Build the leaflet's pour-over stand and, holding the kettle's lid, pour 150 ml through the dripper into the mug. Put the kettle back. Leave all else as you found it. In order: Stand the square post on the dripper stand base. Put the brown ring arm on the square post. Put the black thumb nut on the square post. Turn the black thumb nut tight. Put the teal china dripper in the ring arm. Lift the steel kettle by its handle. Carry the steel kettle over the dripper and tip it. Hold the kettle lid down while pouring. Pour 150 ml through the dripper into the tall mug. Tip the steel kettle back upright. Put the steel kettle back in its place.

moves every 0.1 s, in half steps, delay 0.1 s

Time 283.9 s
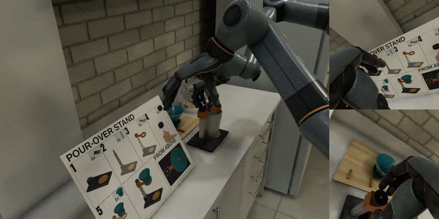C527 R538619479500600500436500577037t515520623i526574624m506573625r485571621e612536522 L519575399501600500597499477096t517513622i529394623m506393625r482393621e580572322

hold
hold
R492470506508504503500
R479444516518510507500
R457462537528514509500e473486468 L500500500
R441502555534518511500
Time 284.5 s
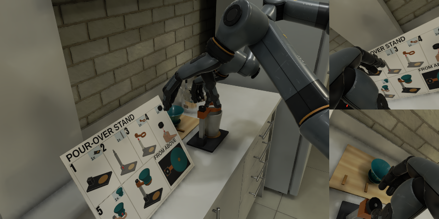C527 R536612481498600506438494579036t517521623i526573625m506573625r485573621e611534521 L519575398501600500597499477096t517513622i529394623m506393625r482393621e580572322

R437536559536518517500
R442560557538516520500
R454578549538512527500e458564449 L499500503
R469584538538510531500
R480580529531506530500
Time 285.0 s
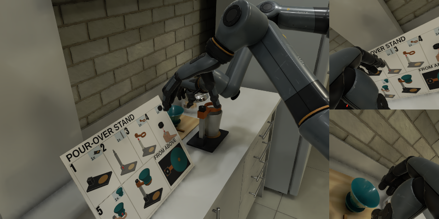C527 R520622496486591539454459579036t517521623i526573625m506573625r485573621e599543509 L519576399501600500597499477096t517513622i529394623m506393625r482393621e580572322

R489566520521500523500
R497542512512500512500
R503538512509500505500
R499536513
hold
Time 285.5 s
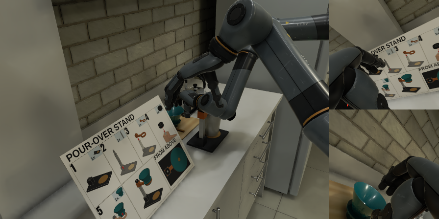C527 R517631499475582551463443574036t517521623i526573625m506573625r485573621e596555502 L520575398500600500597500477096t517513622i529394623m506393625r482393621e579572322

hold
hold
R502502514e496506491
R501474513e500484500
R498448510e502468505
